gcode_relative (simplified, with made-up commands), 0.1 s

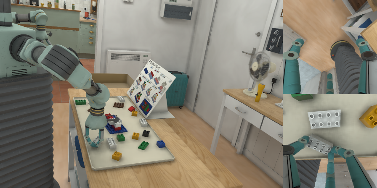R 167 -512 27, 0 0 -100, -88 -47 0, 40, tips 0 -67 146, 6 7 146, -5 7 146. L 417 407 230, 0 0 -100, 71 -71 0, 142, tips 0 82 147, 71 -41 147, -71 -41 147. Base. Camera -472 -1247 648, 73 58 -35, 65 -75 12

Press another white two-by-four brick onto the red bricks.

T1 G91 G1 X4.1 Y2.6 Z11.1 A0.0 B-0.2 C-1.0 S38.6
